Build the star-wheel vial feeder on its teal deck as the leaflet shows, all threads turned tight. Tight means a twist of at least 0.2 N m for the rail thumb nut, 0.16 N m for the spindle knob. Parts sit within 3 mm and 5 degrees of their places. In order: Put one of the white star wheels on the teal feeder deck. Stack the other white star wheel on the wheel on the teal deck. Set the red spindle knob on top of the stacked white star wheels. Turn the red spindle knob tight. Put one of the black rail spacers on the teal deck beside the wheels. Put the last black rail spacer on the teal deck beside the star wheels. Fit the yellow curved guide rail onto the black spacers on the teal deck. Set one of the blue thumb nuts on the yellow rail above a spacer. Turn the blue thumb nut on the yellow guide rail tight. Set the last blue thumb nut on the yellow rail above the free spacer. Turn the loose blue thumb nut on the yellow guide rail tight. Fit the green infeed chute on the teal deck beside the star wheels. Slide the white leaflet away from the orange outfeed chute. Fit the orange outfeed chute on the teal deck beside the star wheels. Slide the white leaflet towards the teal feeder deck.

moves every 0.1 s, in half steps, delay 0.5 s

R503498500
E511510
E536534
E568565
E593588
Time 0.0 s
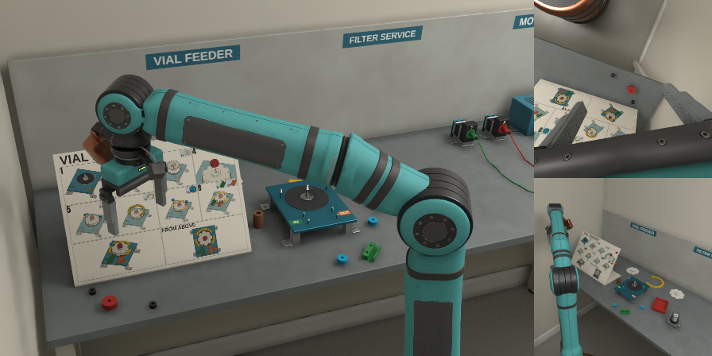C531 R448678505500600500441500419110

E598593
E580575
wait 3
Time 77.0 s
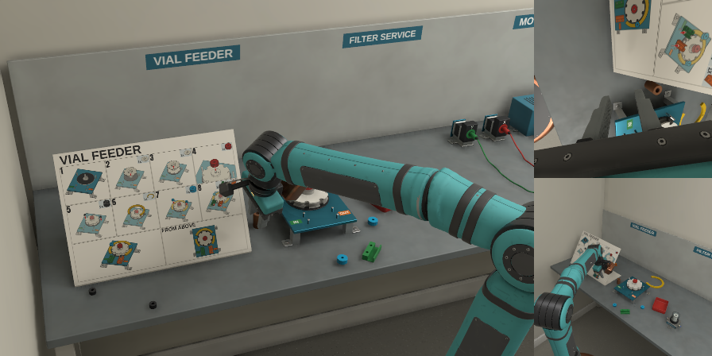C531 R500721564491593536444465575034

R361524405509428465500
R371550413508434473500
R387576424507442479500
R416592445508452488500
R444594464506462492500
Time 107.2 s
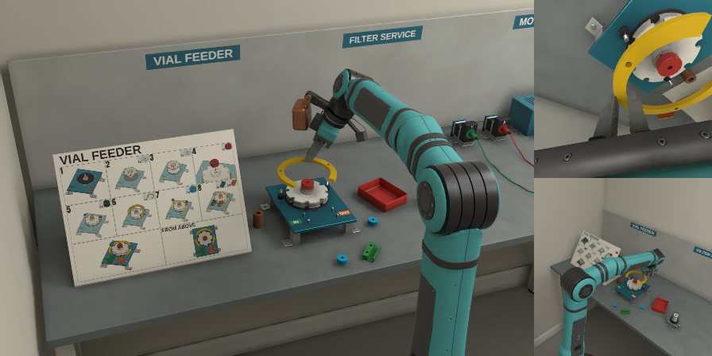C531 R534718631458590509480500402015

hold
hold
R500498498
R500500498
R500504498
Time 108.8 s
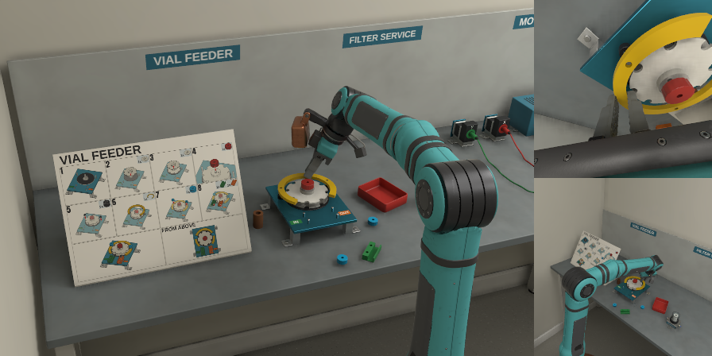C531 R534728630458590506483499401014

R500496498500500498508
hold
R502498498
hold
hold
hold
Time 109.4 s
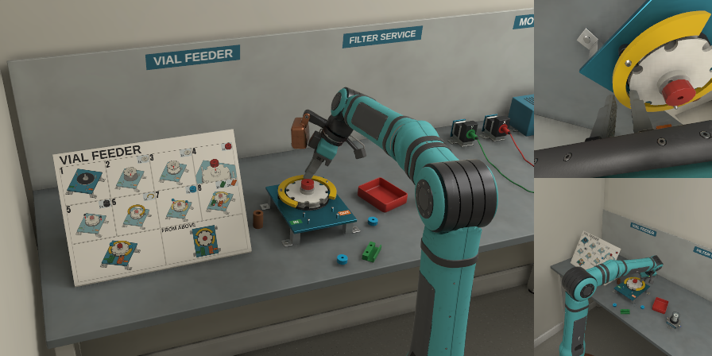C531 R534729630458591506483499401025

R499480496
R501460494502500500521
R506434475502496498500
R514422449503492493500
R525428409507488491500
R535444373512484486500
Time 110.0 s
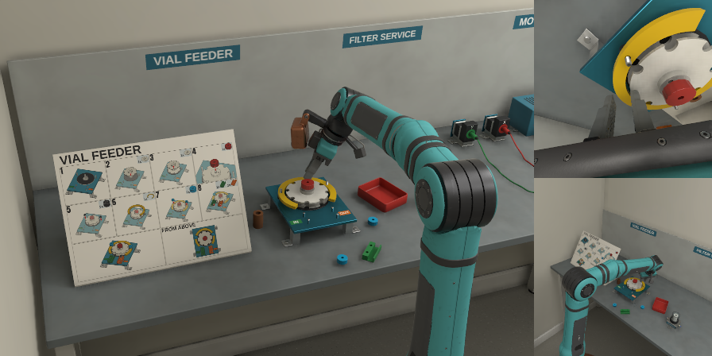C531 R534729630459591506483499401022

R541466347516480484500
R545482336518476480500
R546498331518476476500
R547508331515476473500
R547526333510476470500
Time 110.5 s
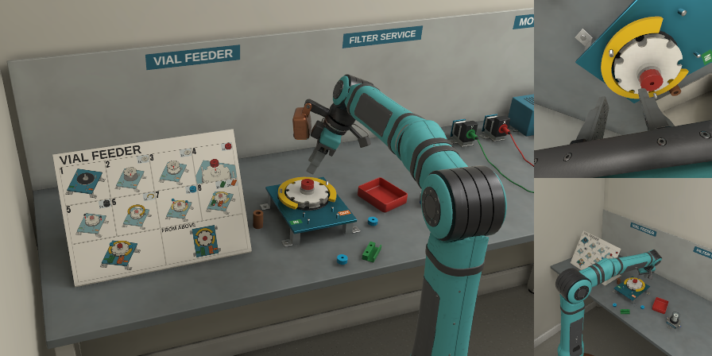C531 R536717622462592507487502401043

R547546341501476468500
R542576360492478465500
R536600385483480466500
R528610417480484469500
R519606448482488475500
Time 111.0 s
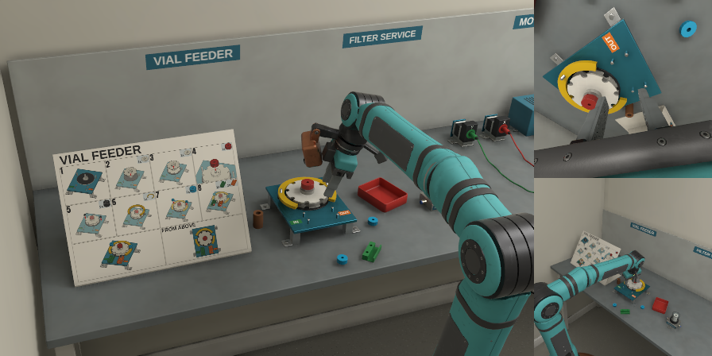C531 R545715590474596513504514401043

R512586472487492483500
R507564487494494490500
R506536493
R503516497
hold
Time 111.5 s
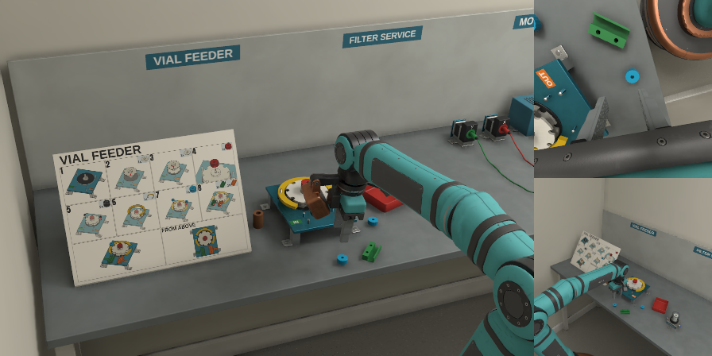C531 R552732566494600504520505402043

hold
hold
hold
hold
R502500500
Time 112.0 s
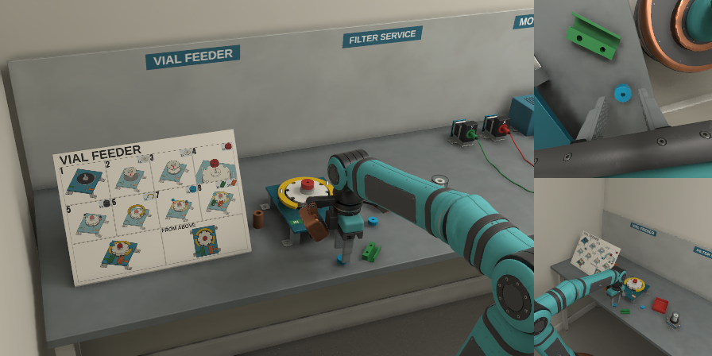C531 R553742564500600500524500403043

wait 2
R502500500
R502504499
R502508499
R503510497498500500500
R502512499
R502512499
R502512499
R502510499
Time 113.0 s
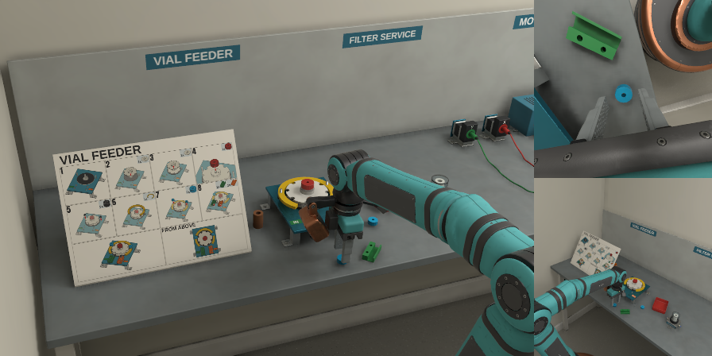C531 R553743564500600500524500403043

R502508499
hold
hold
hold
R500498498502500500471
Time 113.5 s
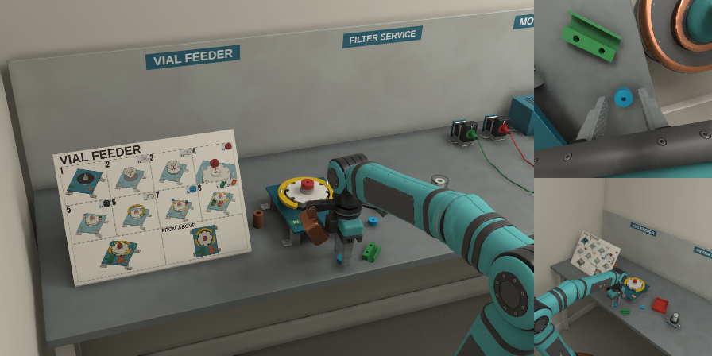C531 R553746564500600499524499403043

hold
hold
R500498498500500500500
hold
hold
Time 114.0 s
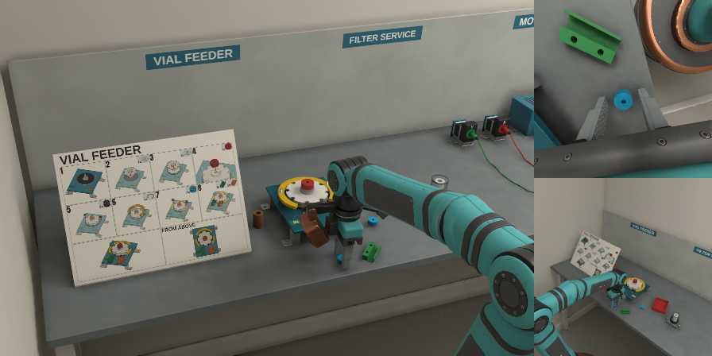C531 R553747564500600500524499403043

R502498500
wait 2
R502482500
R503462505502498500500
R510436527505494503500
R521420557513488505500
R533420597521482505500
R542428629528476505500
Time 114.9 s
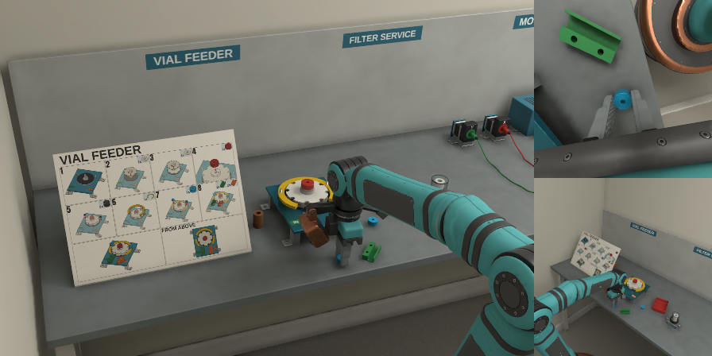C531 R553747564500600500524500403024

R538436651527472502500
R526442661520468498500
R501444661508466495500
R474446656497466492500
R452452643487470491500
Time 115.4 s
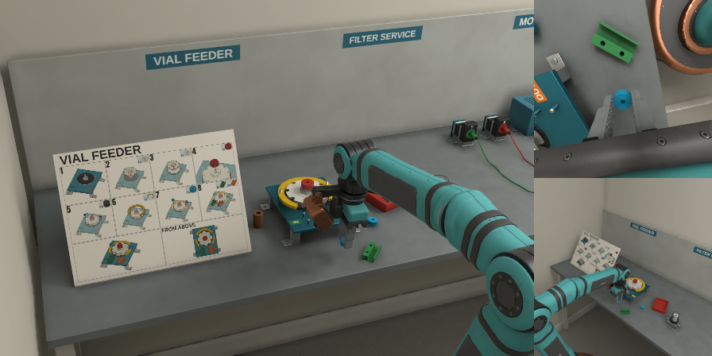C531 R556736571498600505529505404024

R436462629478472490500
R437484607476478493500
R445508584480482494500
R463526552
R478532526494494498500
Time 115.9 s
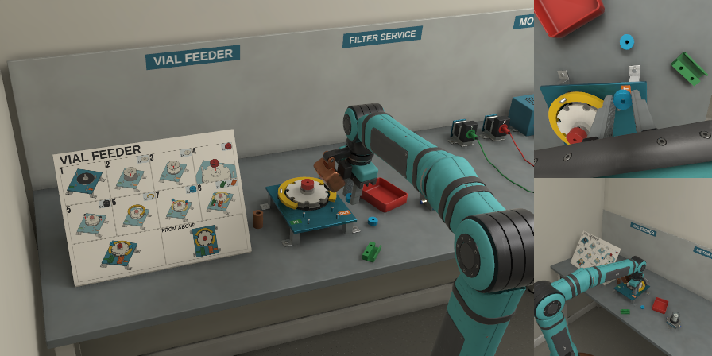C531 R559724601496599514548515413024

R491524508
hold
hold
R500500497
hold
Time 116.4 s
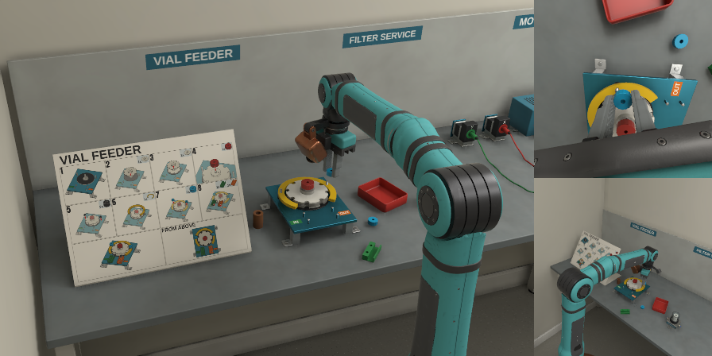C531 R548722623500600501561501421024

hold
hold
hold
R501496496
hold
hold
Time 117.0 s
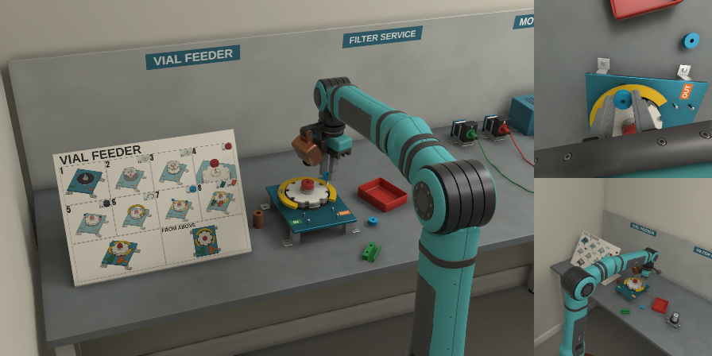C531 R547725624500600500562500421024

R500500497
R500504497
R500508497
R500510497
R500510497
R500510497
R501508496
hold
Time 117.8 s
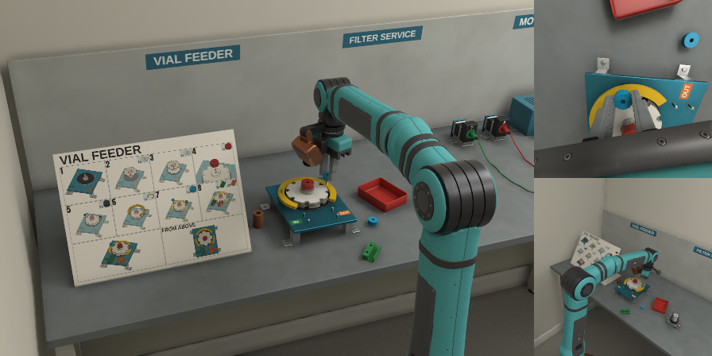C531 R547726624500600500562500421024

hold
hold
R500500497500544500500
R500500497500588500500
R500500497500626500500
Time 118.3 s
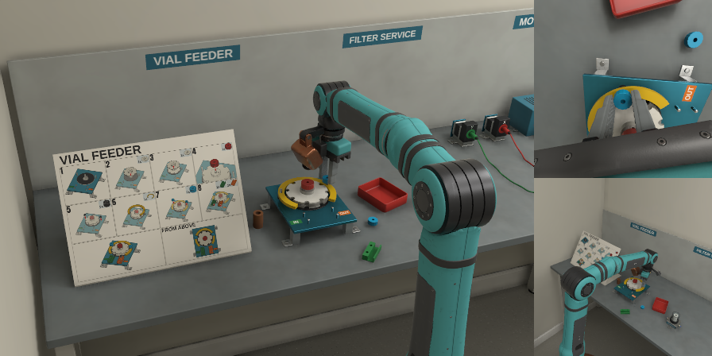C531 R547728624500600500562500421024

R501500498500640500500
R501500496500644500500
R501498496500646500500
R500498496502646500500
R501498498502646499500
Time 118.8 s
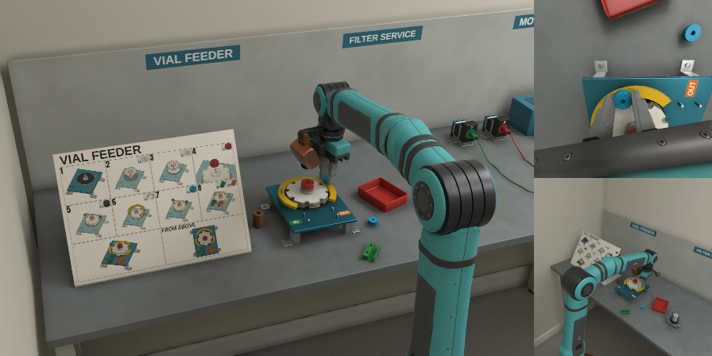C531 R547728624500600500548500412024

R501498497500646500500
R500498497500646500500
R501498496500646500500
R502498497501646498500
R501498496501646498500
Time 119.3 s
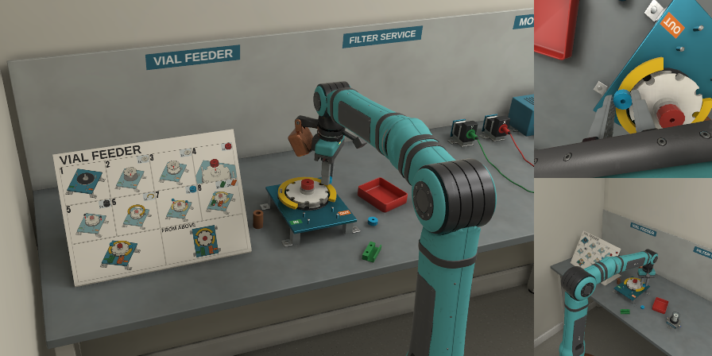C531 R547728624500600500455500411024

R500498496500646500500
R500498496500644500500
R501498496500644500500
R501498497500644500500
R500498497500646500500
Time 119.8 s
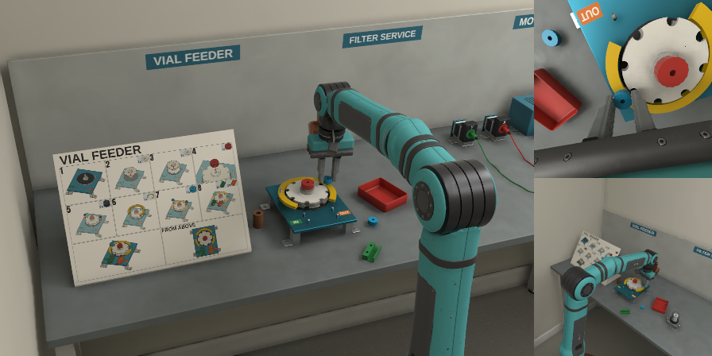C531 R547728624500600500401500489024

R501498496500646500500
R500498496500646500500
R501498496500644500500
R500498496500644500500
R500498496498644500500
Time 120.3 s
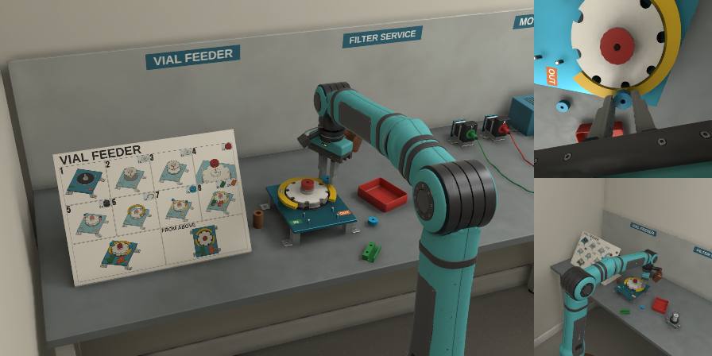C531 R547728624500600500436500577024

R501498496498640501500
R500498496498616501500
R500498497500584500510
R500498497500548500509
hold
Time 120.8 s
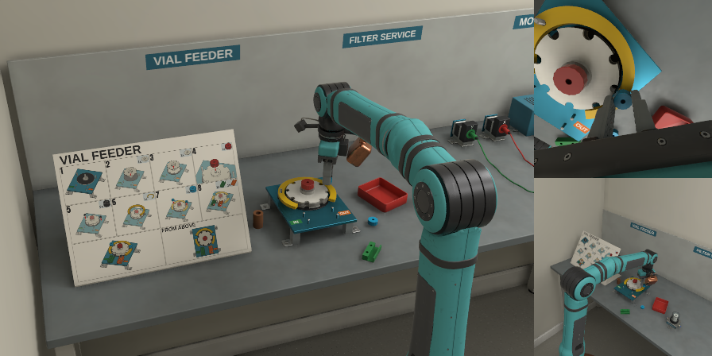C531 R547728624500600501529499596024

hold
hold
hold
R501498498500454500500
R501498498500410500500
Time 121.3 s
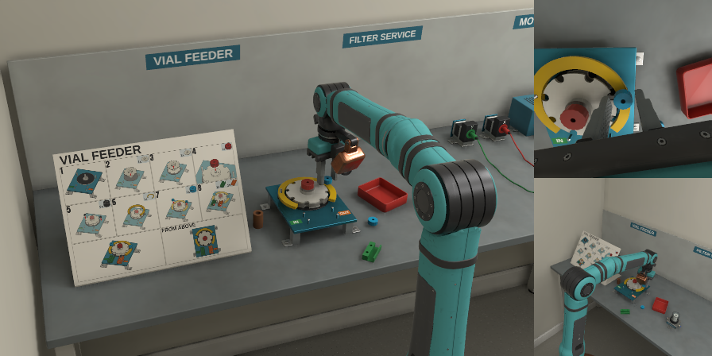C531 R547728624500600500586499552034

R501498498500372500500
R500496497500358500500
R500496497500352500500
R500496496500352500500
R501498496500350500500
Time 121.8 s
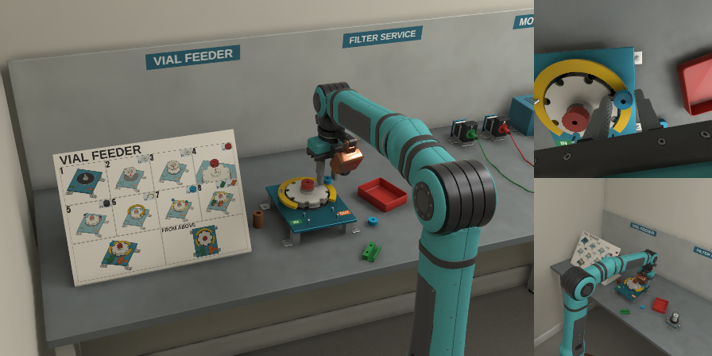C531 R547729624500600500586500552033

R500498496500352500500
R500498498500352500500
R501496498500352500500
R501496498502352501500
R501496496502350501500
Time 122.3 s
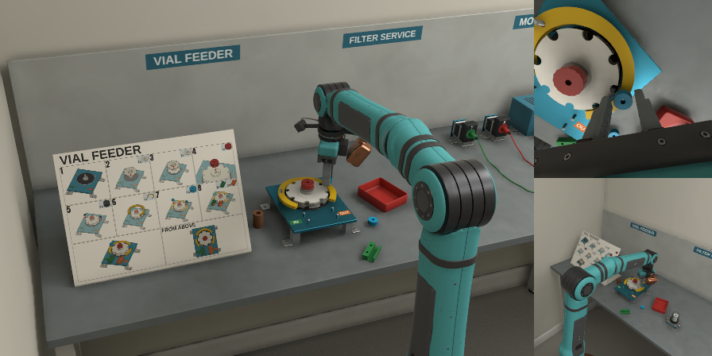C531 R547729624500600500510500599033

R500496497501350502500
R501498497500352500500
R499498498500352500500
R500498498500352500500
R501496496500352500500
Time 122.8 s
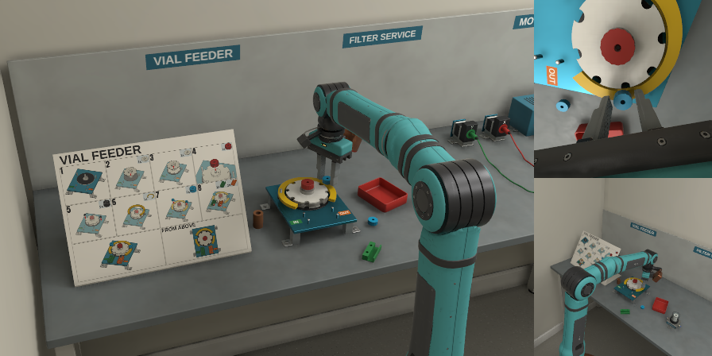C531 R547729624500600500421501562033

R501496496500352500500
R501498498500352500500
R501498499500350500500
R500498497500350500500
R501496497500350500500
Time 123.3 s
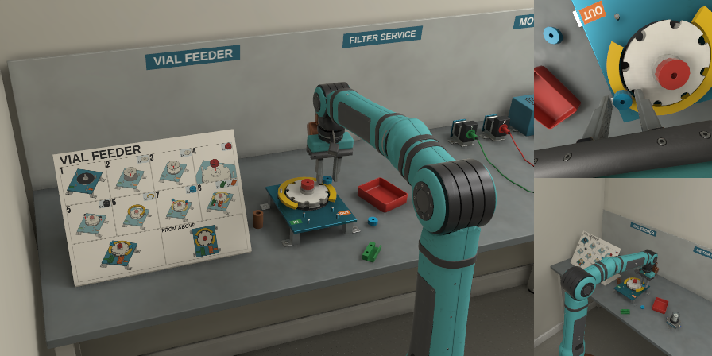C531 R547729624500600500406500466033

R500496498500352500500
R500498498498352500500
R500498498498352500500
R501498498500352500500
R501496498500352500500
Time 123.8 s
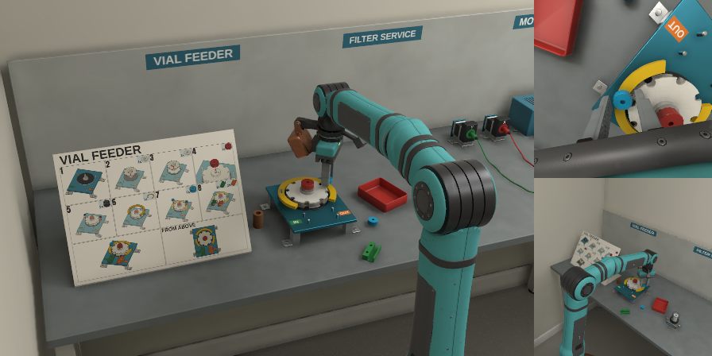C531 R547729624500600500480500402033

R500496497500352500500
R501498497500366500500
R499498498500398500500
R499498496500434500482
hold
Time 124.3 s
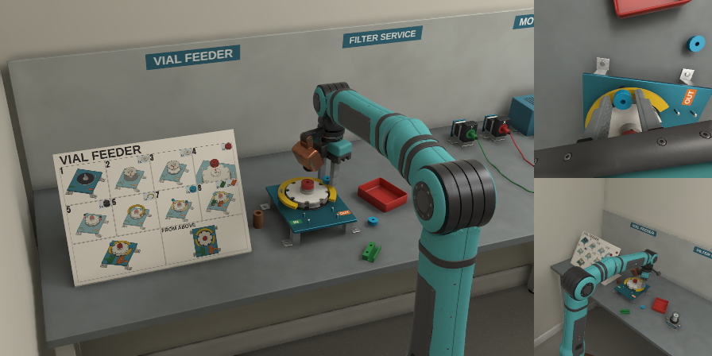C531 R547729624500600500572500431033

R500498496500486500500
hold
hold
hold
R501498496500546500500
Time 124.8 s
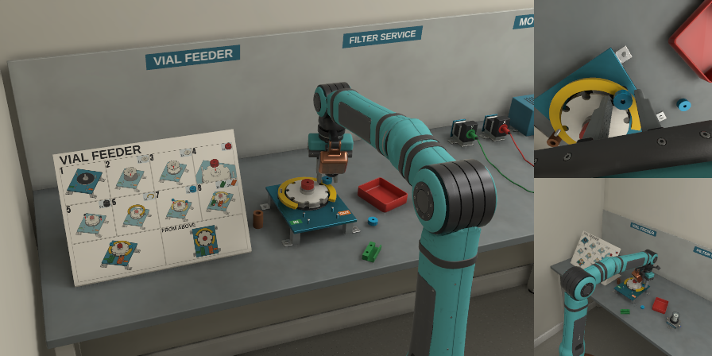C531 R547729624500600500600500506025

R501498496500592500500
R500498496500632500500
R500498496500648500500
R501498496500652500500
R501498497500654500500
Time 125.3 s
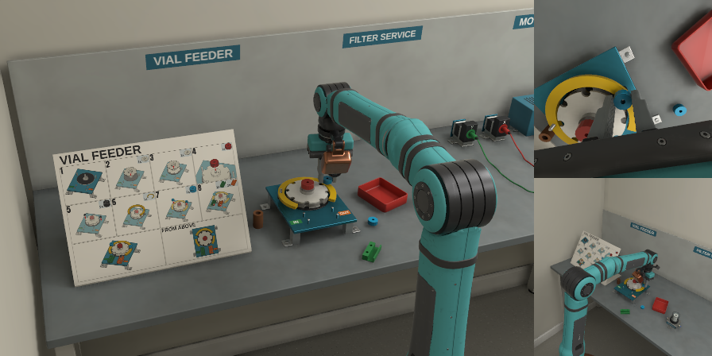C531 R547729624500600500599500513024

R500498497500654500500
R500498497499654501500
R500498496500652500500
R501498496500652500500
R500498496500652500500
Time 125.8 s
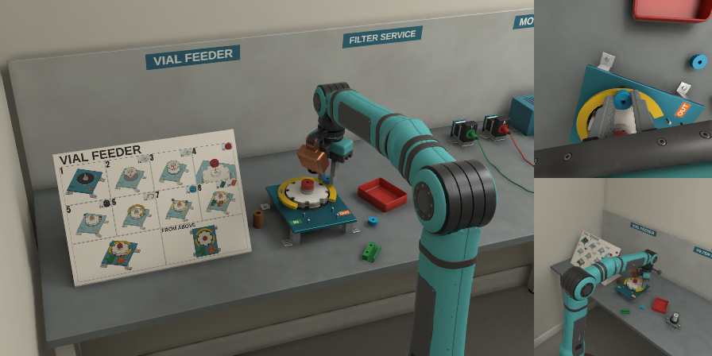C531 R547729624500600500574500433024

R500498496500652500500
R501498496500652500500
R501498497500652500500
R500498497500652500500
R501498496500652500500
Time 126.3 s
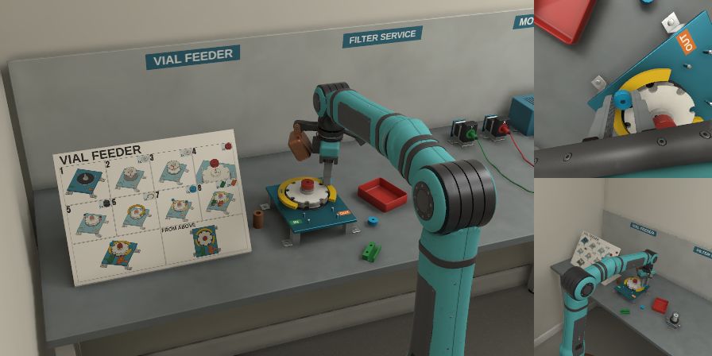C531 R547729624500600500479500402024

R500498496500652500500
R501498496500652500500
R500498496500652500500
R501498496500650500500
R500498496500650500500
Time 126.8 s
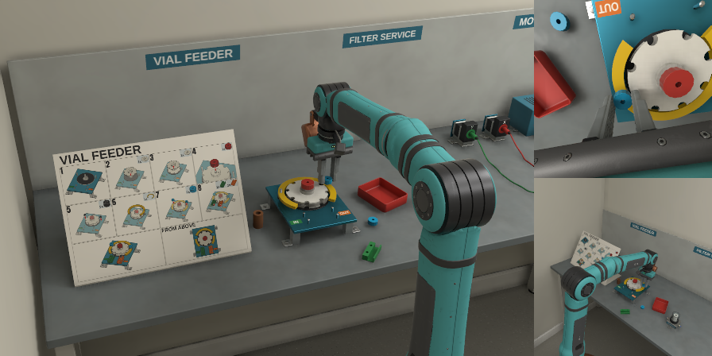C531 R547729624500600500405500468024

R501498497500652500500
R500498497500652500500
R500498496500652500500
R501498496501652498500
R501498496500652498500
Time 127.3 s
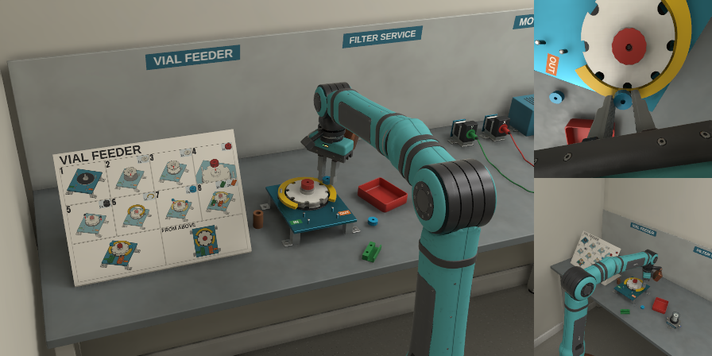C531 R547729624500600500424500565024

R500498496498652500500
R501498496500646500500
R501498497500618500500
R500498497500586500510
R500496497500548500509
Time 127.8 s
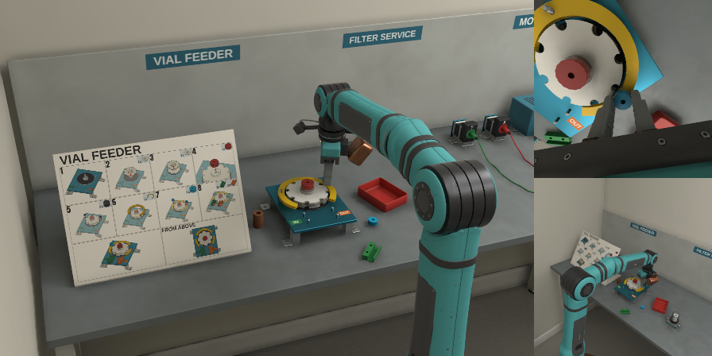C531 R547729624500600500517500599024

hold
hold
hold
hold
R502498496500456500500
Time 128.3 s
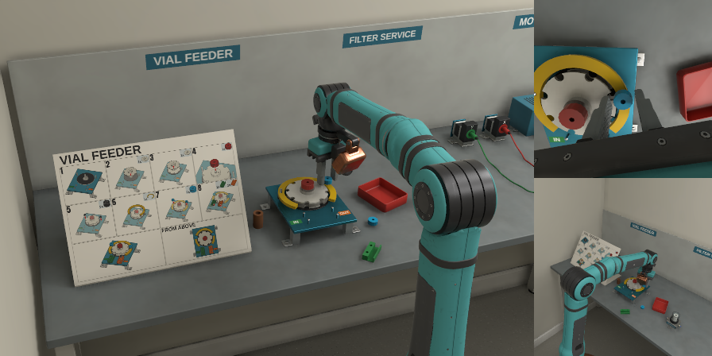C531 R547729624500600500585500553034

R502498496500410500500
R501498498500372500500
R500498497500356500500
R500498497500352500500
R501498497500352500500
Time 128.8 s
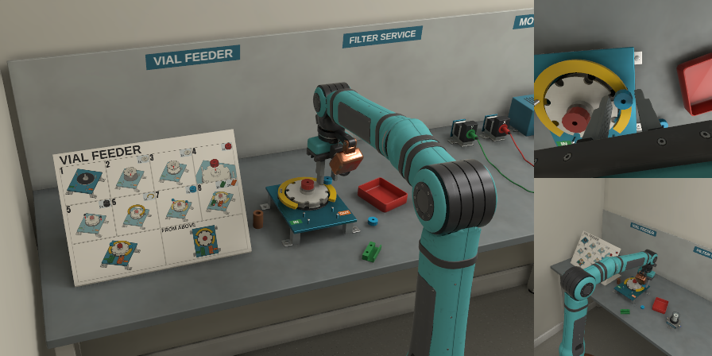C531 R547729624500600500587500549033

R501496497500352500500
R500496498500352500500
R500496498500352500500
R499498496502352501500
R500498496502352501500
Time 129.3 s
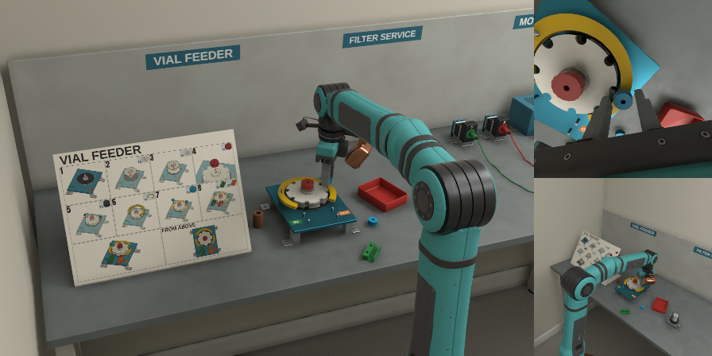C531 R547729624500600500521500598033

R500496497502350501500
R500496497500350500500
R501498497500350500500
R501498498500352500500
R502498498500352500500
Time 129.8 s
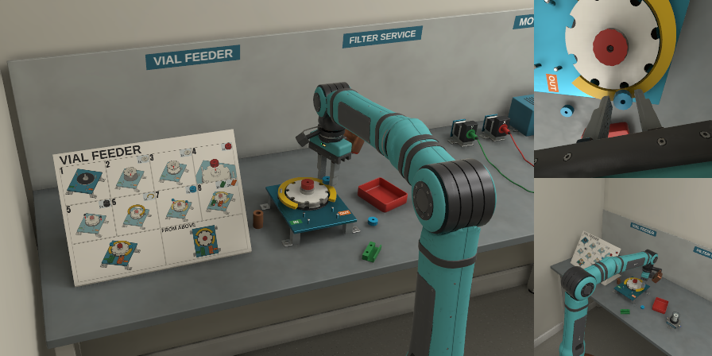C531 R547729624500600500428500570033

R500496498500352500500
R501496498500352500500
R499496497499352502500
R500498497499352501500
R500498497501350502500
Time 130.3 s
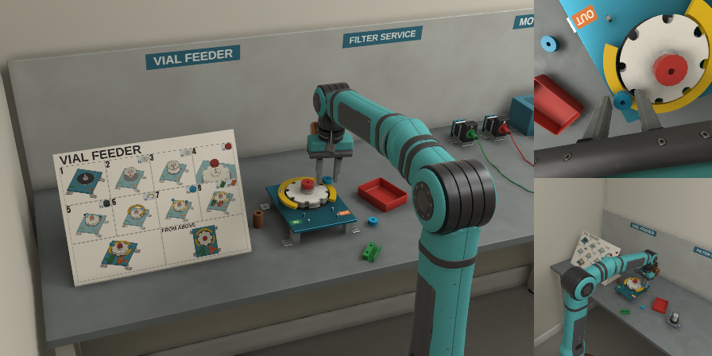C531 R547729624500600500403500475033

R501498497501350502500
R502496498500352500500
R500496498500352500500
R500498498500352500500
R501498498500352500500
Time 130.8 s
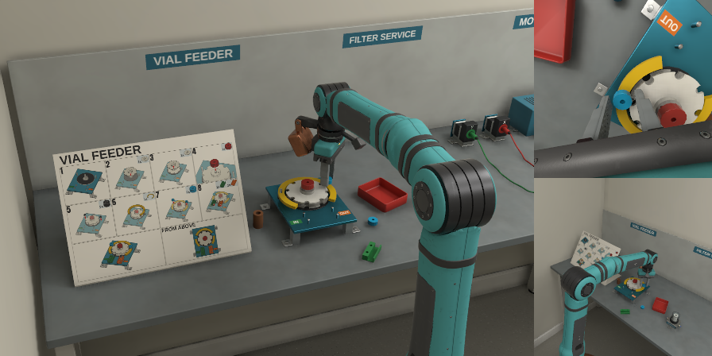C531 R547729624500600500469500405033

R501498498500352500500
R500498497500352500500
R501498497500366500500
R500496496500398500500
R500496498500434500481
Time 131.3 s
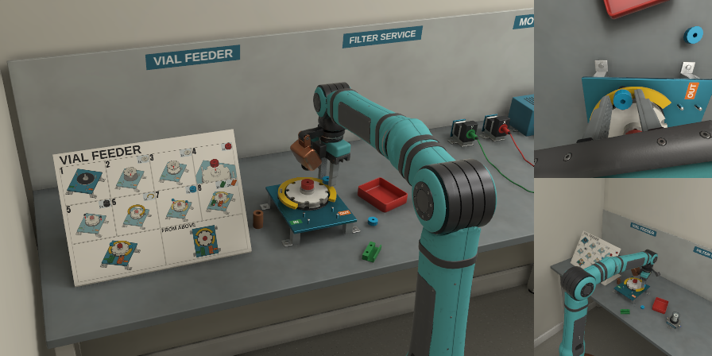C531 R547729624500600500565500424033

R500496498500466500500
hold
hold
hold
hold
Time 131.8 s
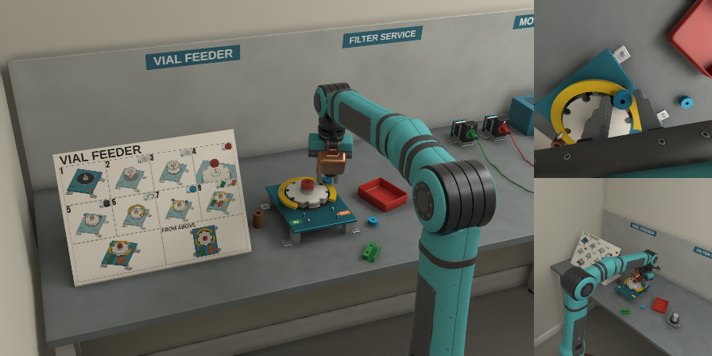C531 R547729624500600500600500502032

R500498498500546500500
R500498498500592500500
R500498498500632500500
R500498498500646500500
R501498498500650500500
R501498497500650500500
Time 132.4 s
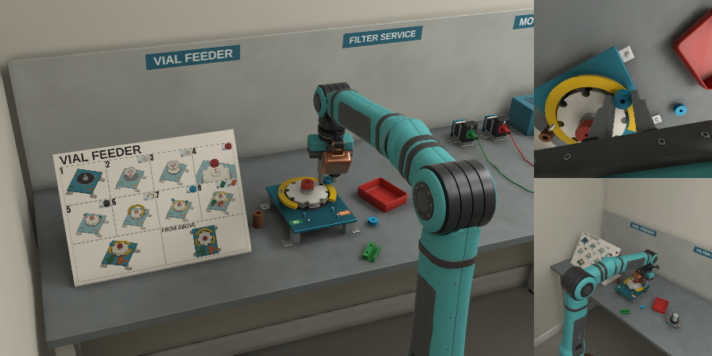C531 R547729624500600500599500512025

R500498497500652500500
R501498498500652500500
R502498497500652500500
R501498496500652500500
R502498496500652500500
